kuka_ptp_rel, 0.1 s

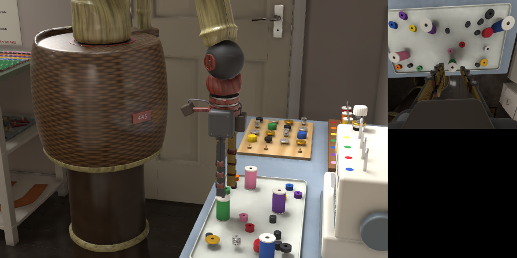R joints 4 29 44 87 1 19 -39, 548 -35 97, 0 0 -100, 56 -83 0, 44. Torso joints 363. Base. Camera 1300 -800 608, -70 63 -34, 67 74 -1

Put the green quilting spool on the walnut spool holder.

PTP_REL {A1 0.09, A2 0.03, A3 -0.01, A4 -0.04, A5 -0.02, A6 0.02, A7 -0.07}
